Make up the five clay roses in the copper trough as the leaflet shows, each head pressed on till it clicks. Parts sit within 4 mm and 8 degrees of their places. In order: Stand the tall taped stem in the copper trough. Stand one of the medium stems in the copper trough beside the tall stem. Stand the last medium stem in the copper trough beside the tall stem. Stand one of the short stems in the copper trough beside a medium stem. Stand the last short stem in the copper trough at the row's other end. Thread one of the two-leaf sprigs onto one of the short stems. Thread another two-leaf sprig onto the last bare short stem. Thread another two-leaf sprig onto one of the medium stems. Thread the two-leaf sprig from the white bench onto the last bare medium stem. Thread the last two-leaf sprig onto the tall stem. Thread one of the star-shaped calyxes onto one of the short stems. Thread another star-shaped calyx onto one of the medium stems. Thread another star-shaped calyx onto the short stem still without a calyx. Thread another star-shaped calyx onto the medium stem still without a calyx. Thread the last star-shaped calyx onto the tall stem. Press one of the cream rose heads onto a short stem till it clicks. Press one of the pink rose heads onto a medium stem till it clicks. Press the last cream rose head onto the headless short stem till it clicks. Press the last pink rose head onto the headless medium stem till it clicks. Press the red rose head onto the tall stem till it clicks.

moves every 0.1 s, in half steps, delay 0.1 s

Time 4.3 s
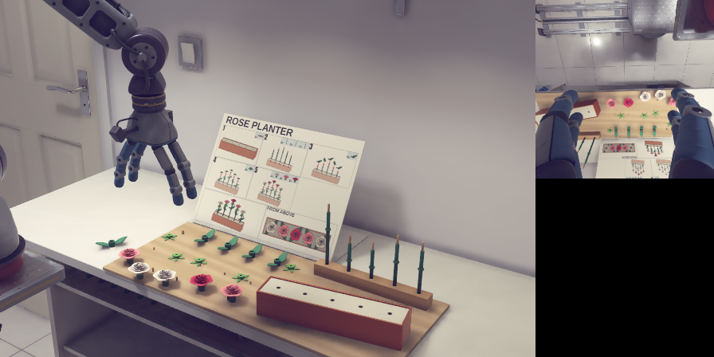C522 R450625554500600500419500558126t518426647i518574647m482574647r482426647e372509551

hold
R498494499
R497480497e497482492
R497464497e497464483
R498454495e500454480
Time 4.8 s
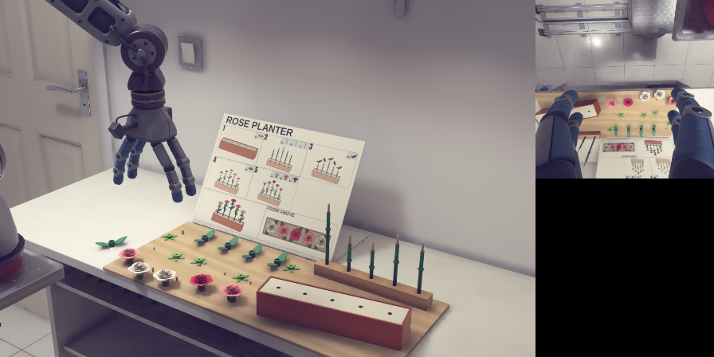C522 R450622553500600500419500558126t518426647i518574647m482574647r482426647e371508551

R501460503e505456480
R503472503e507468485
R504488506
hold
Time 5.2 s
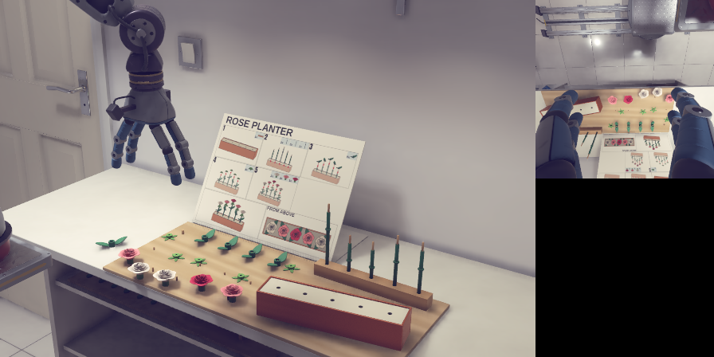C522 R450615553500600500419500558126t518426647i518574647m482574647r482426647e372499547

hold
hold
hold
B500498500
B500490500
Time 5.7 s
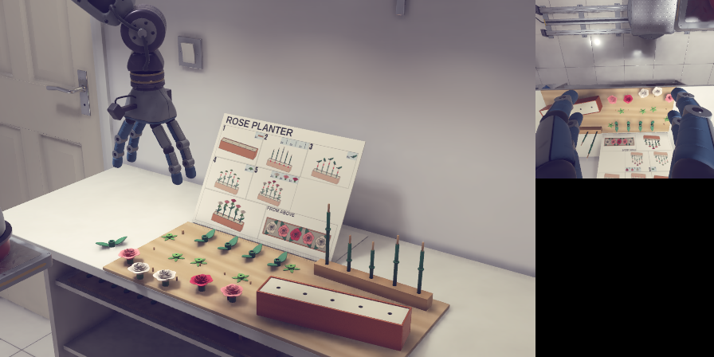C522 R450615554500600500419500558126t518426647i518574647m482574647r482426647e372499547

B500476500
B500461500
B500448500
B500440500
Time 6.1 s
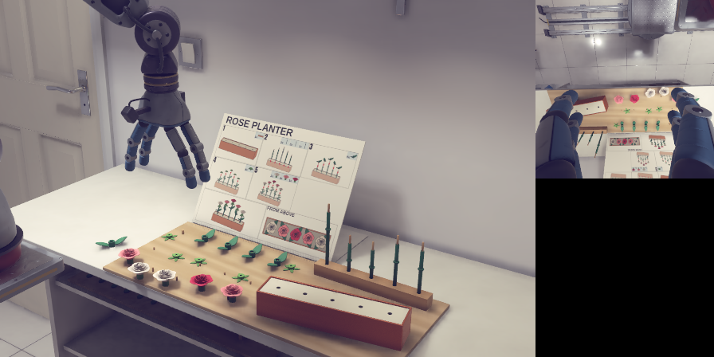C522 R459615547500600500419500558126t518426647i518574647m482574647r482426647e379499542

B500435500
B500435500
B500438500
B500444500
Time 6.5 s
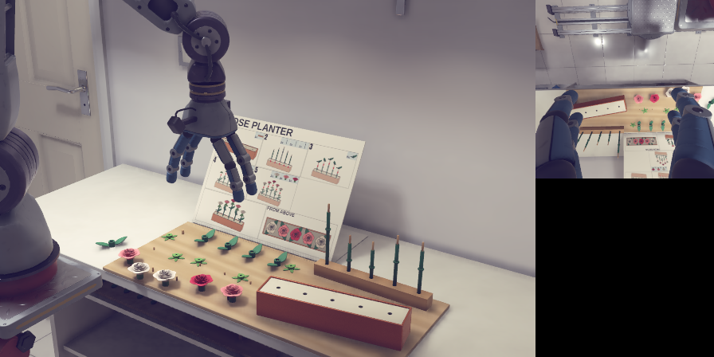C522 R481615532500600500419500558126t518426647i518574647m482574647r482426647e400499527

B500453500
B500466500
B500481500
hold
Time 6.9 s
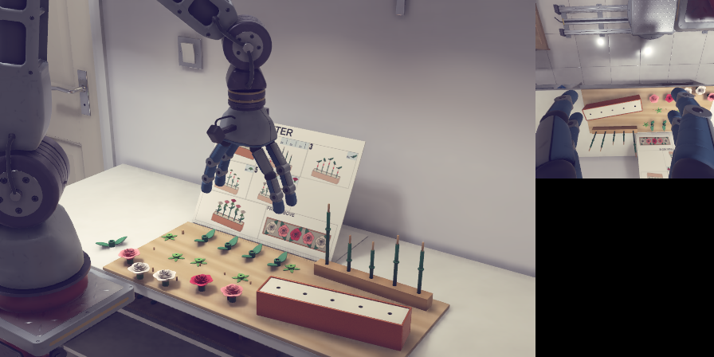C522 R495615522500600500419500558126t518426647i518574647m482574647r482426647e416499515

hold
hold
hold
hold
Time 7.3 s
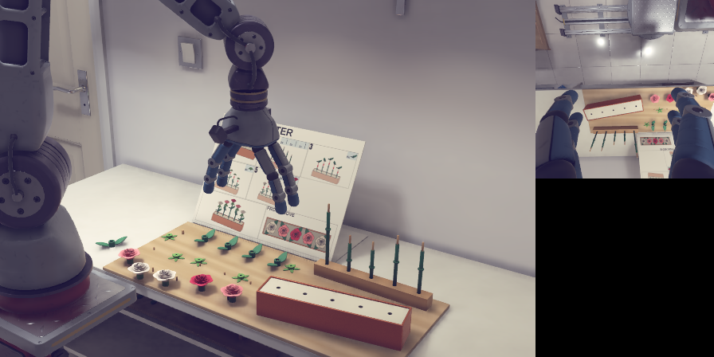C522 R495615522500600500419500558126t518426647i518574647m482574647r482426647e417499515

R505504509500506500500t500501500i500499500m500499500r500501500
R512508521500512500500t500505500i500495500m500495500r500505500
R522516539500522500500t500508500i500492500m500492500r500508500
R531522552500530500500t500510500i500491500m500491500r500509500
R537528563500536500500t500510500i500490500m500490500r500510500
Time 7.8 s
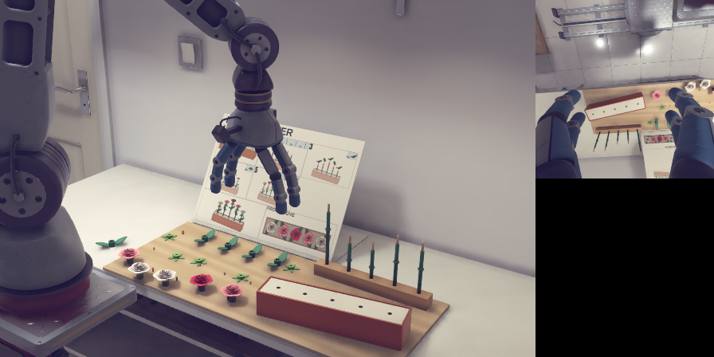C522 R497616524500600500422500563124t518430647i518570647m482570647r482430647e421500516

R540528567500540500500t500508500i500490500m500490500r500510500
R540528567500540500500t500506500i500490500m500490500r500510500
R540528567501540498500t500505500i500489500m500489500r500511500
R540528567501540498500t500506500i500489500m500489500r500511500
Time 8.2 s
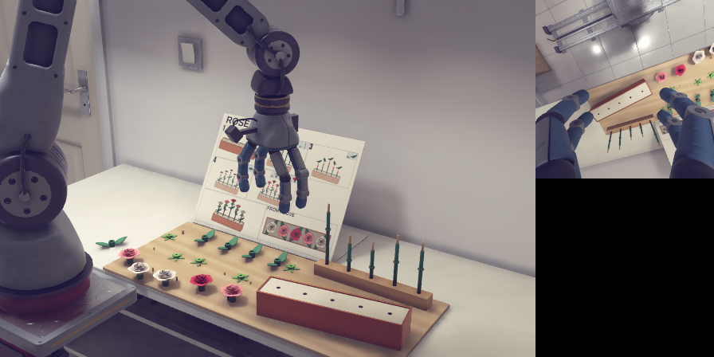C522 R505622537499600499441500581099t518442647i518557647m482557647r482443647e433502521

R538528566503540499500t500507500i500489500m500489500r500511500
R540530567502540501500t500507500i500489500m500489500r500511500
R539528568500540500500t500508500i500489500m500489500r500511500
R541528569501540498500t500508500i500489500m500489500r500511500
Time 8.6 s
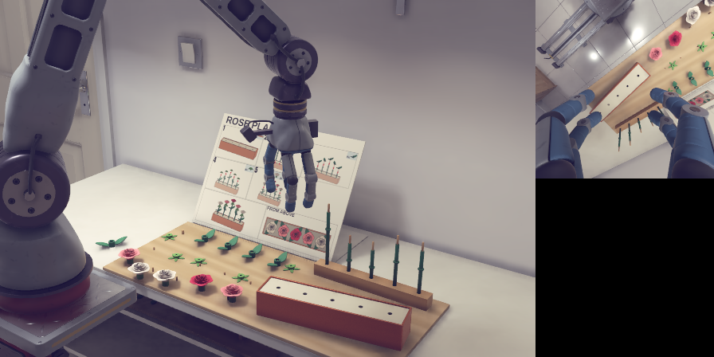C522 R514628552499600500470500595075t518451647i518542647m482542647r482458647e444507527

R538528566501540498500t500509500i500489500m500489500r500511500
R540528567501540498500t500508500i500489500m500489500r500511500
R540528567500540500500t500509500i500488500m500488500r500512500
R540528567503540499500t500510500i500494500m500494500r500506500
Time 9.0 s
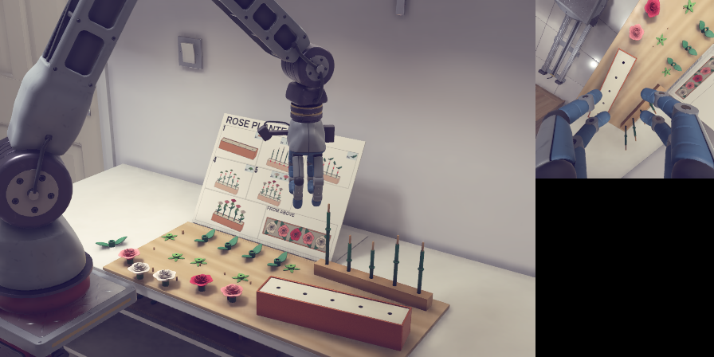C522 R521634564500600499494501600054t518461647i518531647m482531647r482469647e454513536

R539530568503540499500t500511499i500494499m500494499r500506499
R539528568501540498500t500511499
R539528568500540500500t500506500
R538528566500540500500t500504500
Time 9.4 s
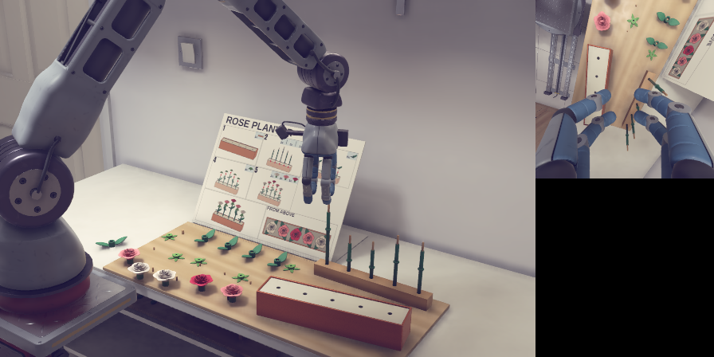C522 R530640580500600500526500596029t518475646i518521646m482521646r482479646e463521544

R537528563500538500500i500496499m500496499r500504499
R531524552501532498500t500510497i500485495m500485495r500515495
R526518540501526498500t500502500i500500501m500500501r500500501
R516510527503516499500t500506498i500494498m500494498r500506498
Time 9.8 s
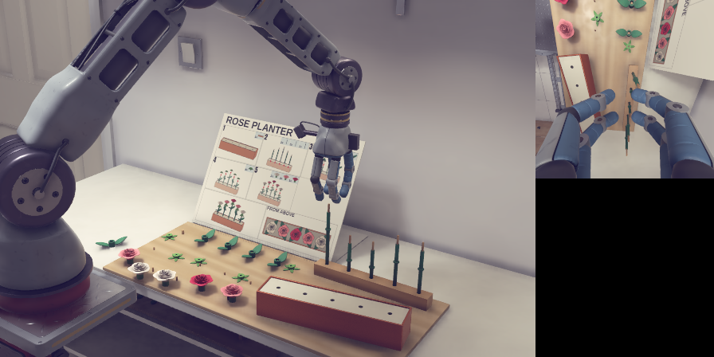C522 R537645591499600499549501587022t518480646i518517646m482517646r482483646e470530553

R510506518502510501500t500497501i500507502m500507502r500493502
Rt500497501
Ri500506502m500506502r500494502
hold
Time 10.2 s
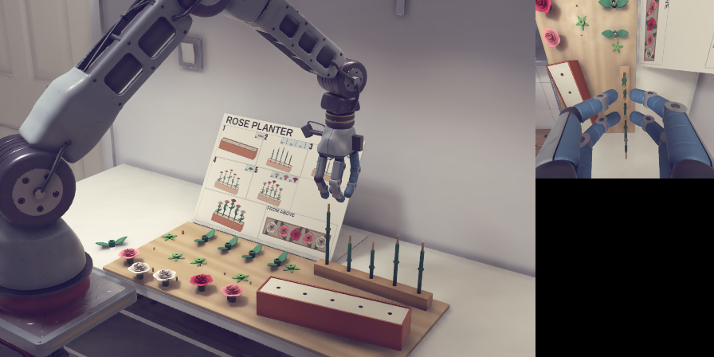C522 R540647597499600500558500581017t518482646i518516646m482516646r482484646e473533555

hold
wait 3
R500510500
R498520499499500497500
R499536497
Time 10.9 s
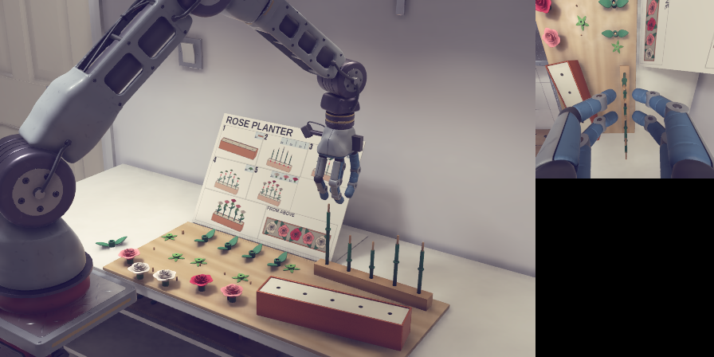C522 R540648596499600500558500581021t518481646i518518646m482518646r482482646e473533555

R499544497
R501550498
R500544500
R500538500
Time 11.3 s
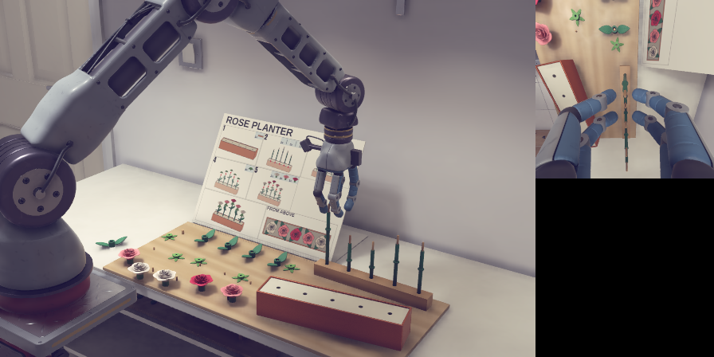C522 R540656596500600500558500581021t518481646i518518646m482518646r482482646e475536557

R500528500t500501500i500499500m500499500r500501500
R500516500t500504500i500495500m500495500r500505500
R500510500
Rt500504500i500495500m500495500r500505500
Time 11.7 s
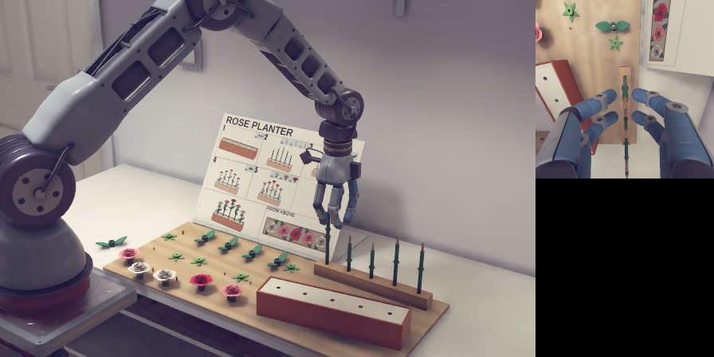C522 R540662596500600500558500581018t518483646i518517647m482517647r482483646e477539558

Rt500504500i500495500m500495500r500505500
Rt500504500i500495500m500495500r500505500
Rt500504500i500495500m500495500r500505500
Rt500504500i500495500m500495500r500505500
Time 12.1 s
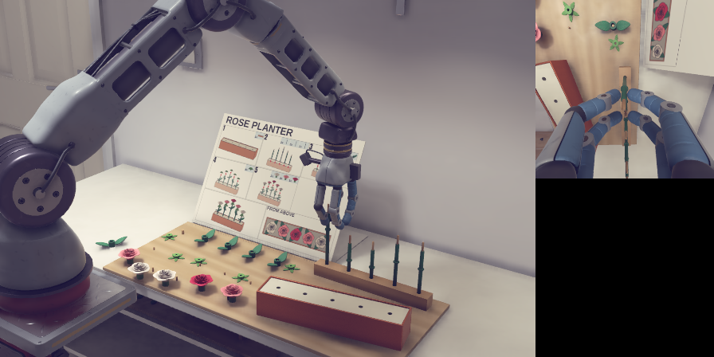C522 R540663596500600500558500581007t518488646i518511647m482511647r482489647e477539558

Rt500499500i500500499m500495500r500505500
Rt500503498i500494497m500496498r500504498
Rt500509496i500487494m500490494r500510494
Rt500514494i500481491m500483490r500517490
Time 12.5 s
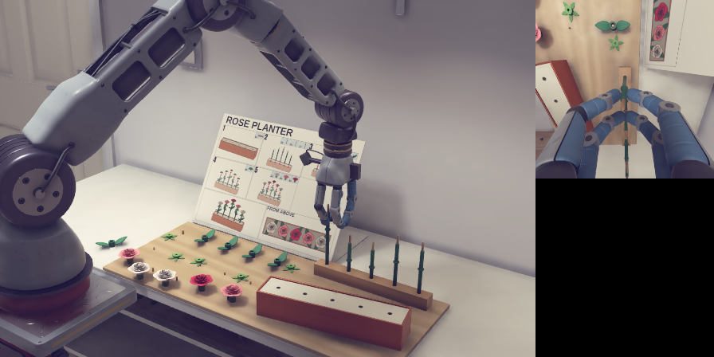C522 R540663596500600500558500581006t518488647i518510647m482507647r482493647e477539558

R500492500t500514494i500480491m500483491r500517491
R500484500
R500468500
R500454500i500481490
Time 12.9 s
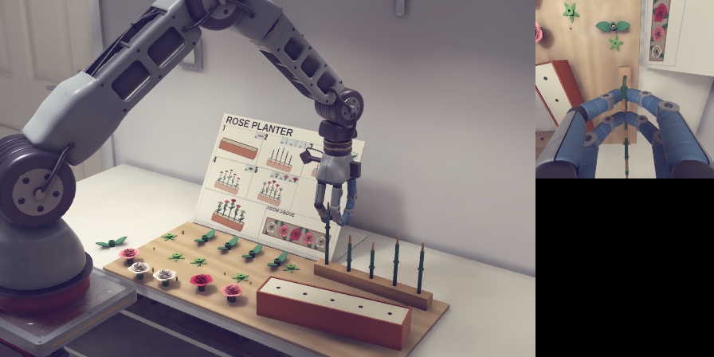C522 R540661596500600500558500581002t518490646i518508646m482505645r482495645e477538558

R500438496
R500432487500498500500
R500442465500496500500
R501460444500494500500
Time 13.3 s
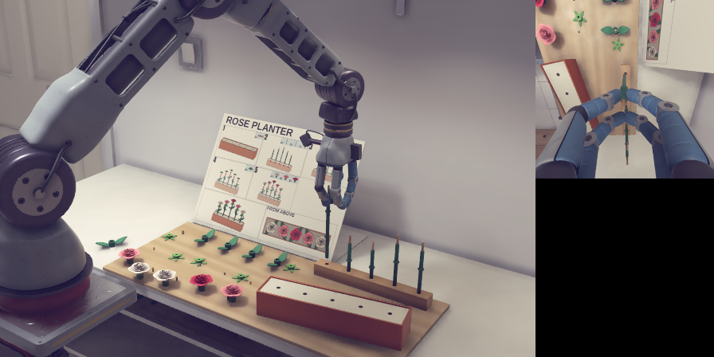C522 R540650595501600500558500582002t518490646i518508646m482505645r482495645e473533555

R502482422500492500500
R501496406499490502500
R501504395499490502500
R502504393500490500500
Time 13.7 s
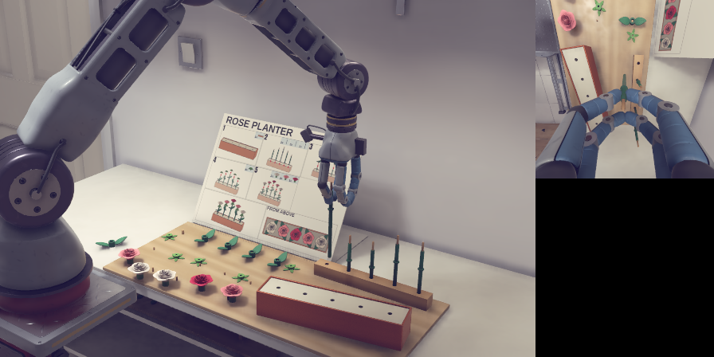C522 R540645580501600500553500585002t518490646i518508646m482505645r482495645e470527546

R503502396500488500500
R503502402500490500500
R501502419498492499500
R501502439498494499500
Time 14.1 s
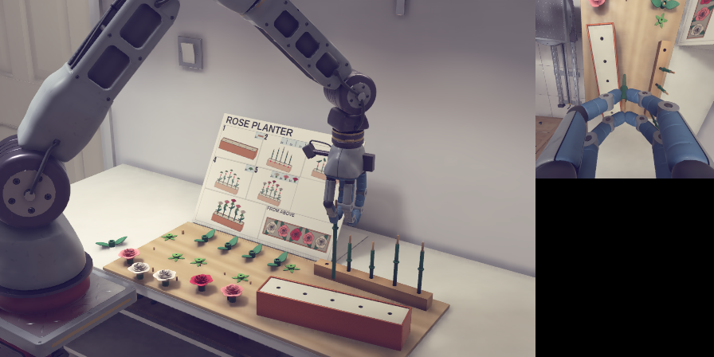C522 R540645559500600501546499589002t518490646i518508646m482505645r482495645e470523535

R499502462
R502502477499498502500
hold
hold
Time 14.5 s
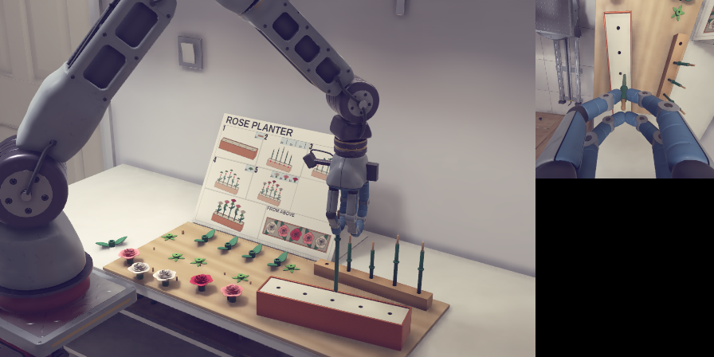C522 R540646550500600500544500590002t518490646i518508646m482505645r482495645e470522531

hold
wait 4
R496502498
R495506496
R494508495
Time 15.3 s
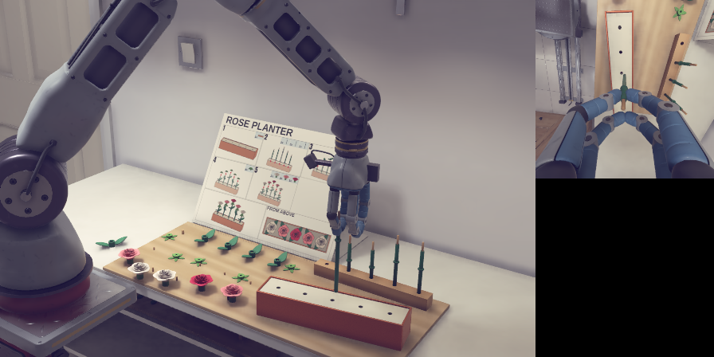C522 R540646549500600500544500590002t518490646i518508646m482505645r482495645e470522531

R492510494498500499500
R491508496
R495508498
R498510499
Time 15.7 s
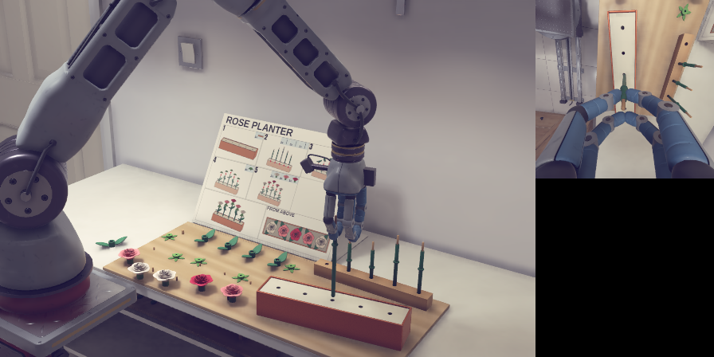C522 R539647548500600499544501590002t518490646i518508646m482505645r482495645e470522531

R501514498
R501514498
R500516500
R499520502
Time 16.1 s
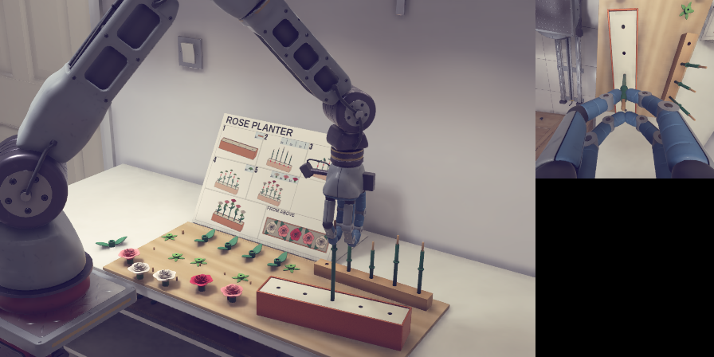C522 R539650548500600499544501590002t518490646i518508646m482505645r482495645e471523531

R500524500
R500524500
R500524500
R500518500
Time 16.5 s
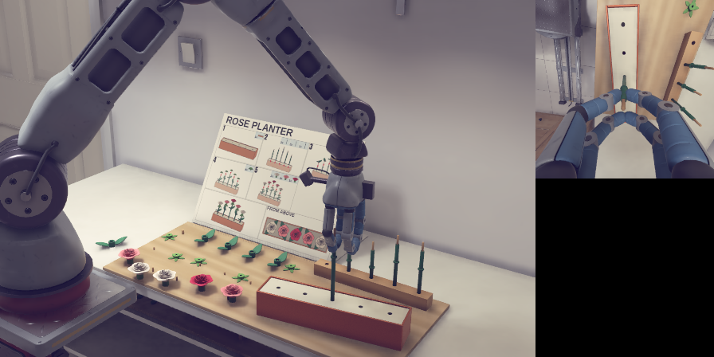C522 R539654548500600499544501590002t518490646i518508646m482505645r482495645e473524532

R500512500
hold
hold
hold
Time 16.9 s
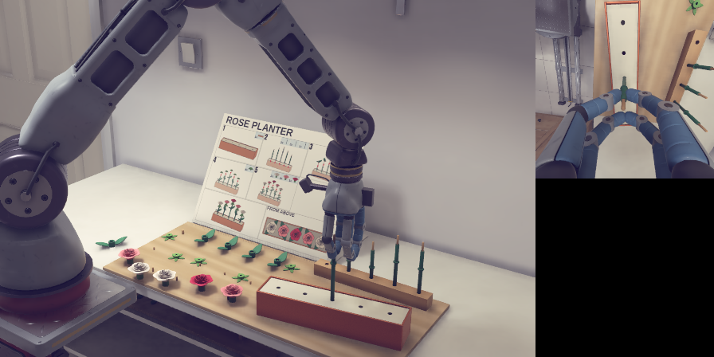C522 R539657548500600499544501590002t518490646i518508646m482505645r482495645e475526532

Rt500511495i500485493m500486493r500514493
Rt500507497i500490496m500492497r500508497
Rt500506497i500492497m500494497r500506497
Rt500505498i500494498m500495498r500505498
Rt500502499i500498499m500498499r500502499
Rt500501500i500500499m500499500r500501500
Rt500499500m500500499r500500499
Ri500500499m500500499r500500499
Rt500499500m500501500r500499500
Rt500497500i500503500m500503500r500497500
Rt500493499i500508500m500508500r500491500
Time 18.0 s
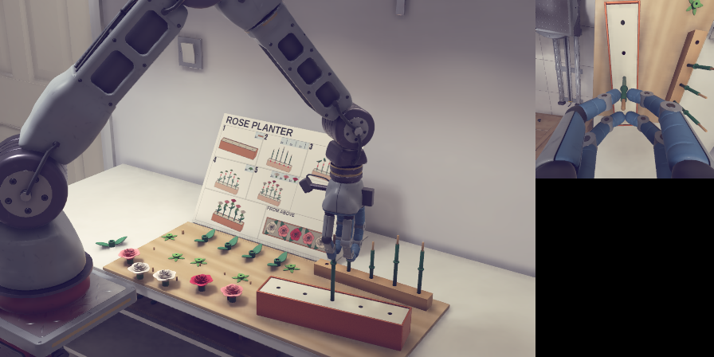C522 R539657548500600499544501590007t518488647i518511646m482508646r482492646e475526532

R500498500t500493500i500508501m500510501r500490501
R500486500t500496500r500492501
R500468500m500505501
R500438500i500501500
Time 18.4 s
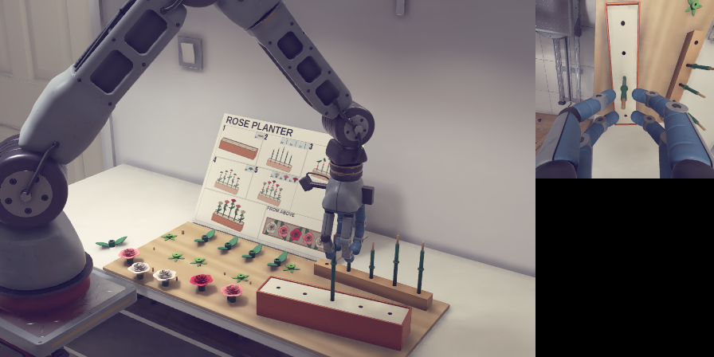C522 R539655548500600499544501590021t518481646i518518647m482517646r482483646e474525532

R502418501r500499500
R514416504500502500500
R528434511500504500500
R547462517500504500500
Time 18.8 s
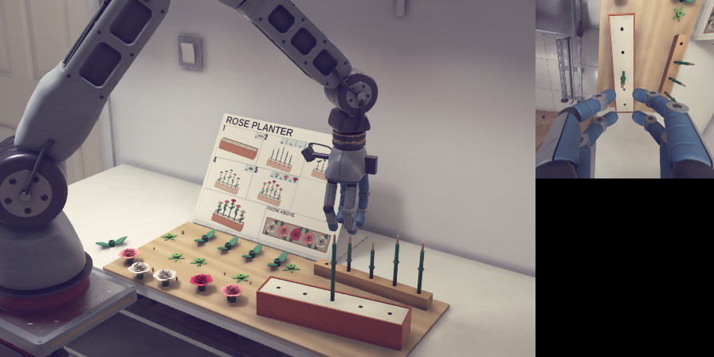C522 R540640549501600499544500590022t518481646i518519647m482519647r482482646e467520530

R563488522500506500500
R580518527500508500500
R589538532502510501500
R594550534502510501500
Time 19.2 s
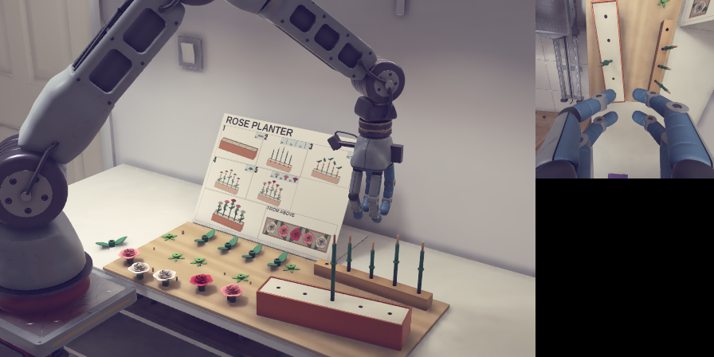C522 R554639554500600499548500588022t518481646i518519647m482519647r482481646e474525532

R594550534501510498500
R593548533501508498500
R589548532501508498500
R574540525501508498500
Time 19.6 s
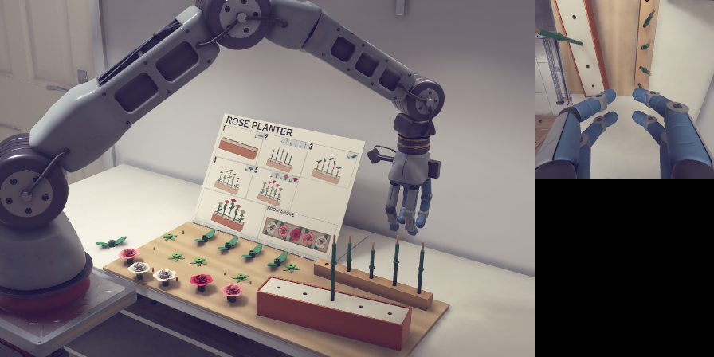C522 R573649560500600500554500584022t518481646i518519647m482519647r482481646e489543537

R556530521501506498500
R536518512
R523512508
R509504504501502498500
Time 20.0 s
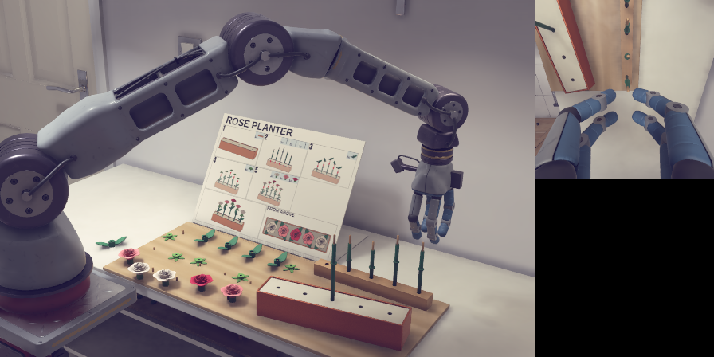C522 R584655564500600500557500582022t518481646i518519647m482519647r482481646e498558540

R504502502
hold
hold
hold
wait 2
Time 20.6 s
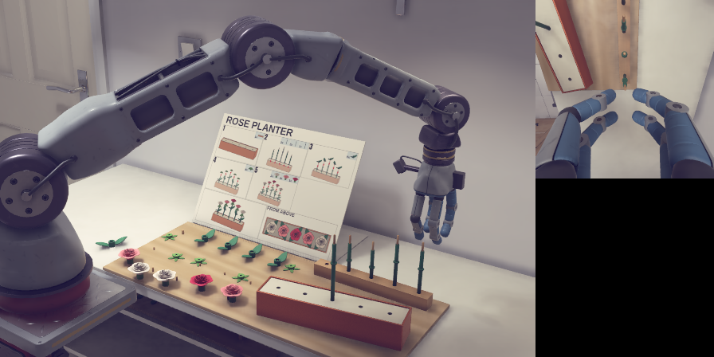C522 R584655564501600500558499582022t518481646i518519647m482519647r482481646e498559540

R500510500
R500520500
R500534500499500502500
R500542500
R502550501
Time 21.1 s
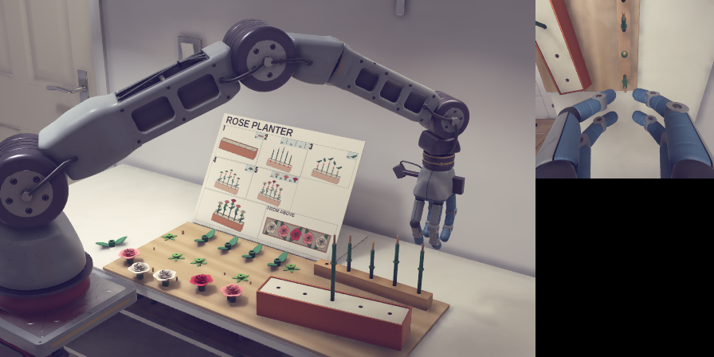C522 R584659564500600500558500582022t518481646i518519647m482519647r482481646e499561540

R500546500
R500536500
R500526500t500501500i500498500m500498500r500501500
R500516500t500504500i500495500m500495500r500504500
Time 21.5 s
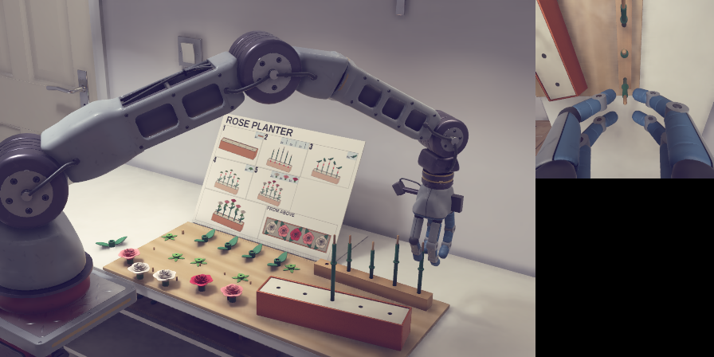C522 R584668564500600500558500582022t518481646i518519647m482519647r482481646e501566541

R500510500i500495500
Rt500504500i500494500m500495500r500504500
Rt500504500i500494500m500495500r500504500
Rt500504500i500494500m500495500r500504500
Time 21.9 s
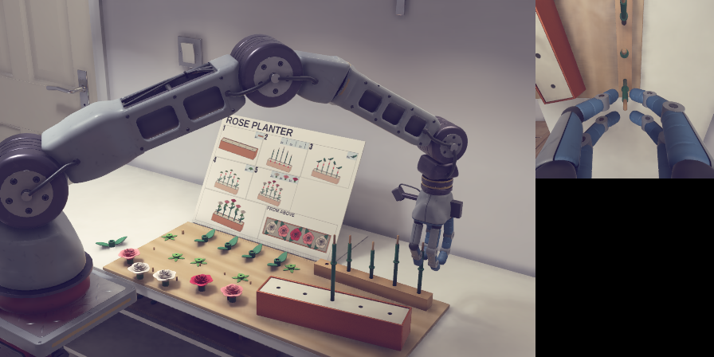C522 R585670564500600500558500582013t518485646i518514647m482514647r482485646e502567541

Rt500504500i500494500m500495500r500504500
Rt500504500i500494500m500495500r500504500
Rt500499500i500499499m500495500r500505500
Rr500505500
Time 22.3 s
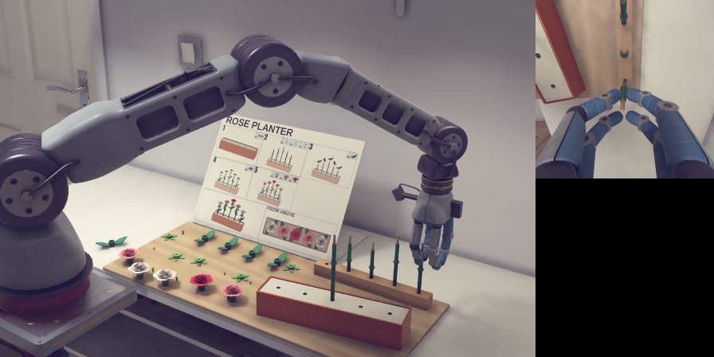C522 R585670564500600500558500582005t518488647i518509648m482508647r482490646e502567541

Rr500505500
Rt500507498i500491497m500493497r500506497
Rt500512496i500483493m500485492r500513493
R500496500t500515493i500478489m500479488r500518489
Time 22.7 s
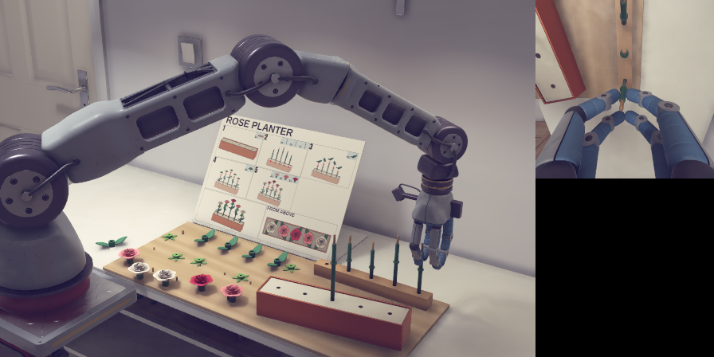C522 R585670564500600500558500582006t518487647i518509647m482506647r482493647e502567541

R500488500m500481489
R500470500r500517491
R500450500t500510496i500484493m500487494r500511495
R495434496t500506498i500489496m500492496r500507497
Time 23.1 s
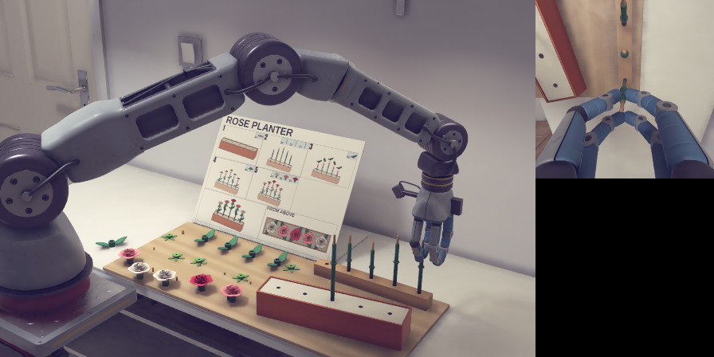C522 R584668564500600500558500582002t518489646i518507646m482504646r482494646e501566541

R485428489502498501500r500507497
R466434474502494501500
R441450456499490502500
R423464443499488502500
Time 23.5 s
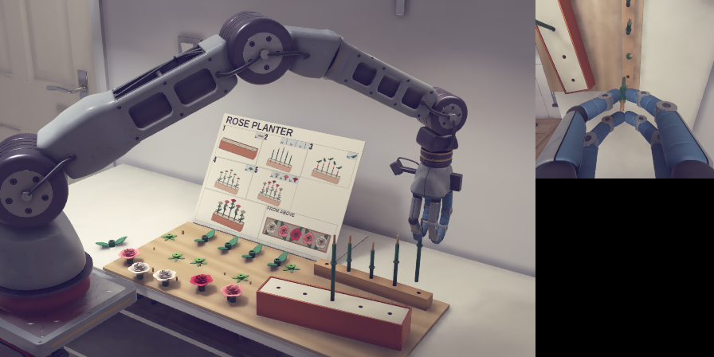C522 R581654562500600501556499583003t518488647i518507647m482505646r482493646e497555539

R413470436500488500500
R413474434500488500500t500509496i500487494m500489495r500509496
R420484439499488502500t500507497i500489495m500491496r500507497
R436504451499488502500t500509496i500487494m500489495r500509496
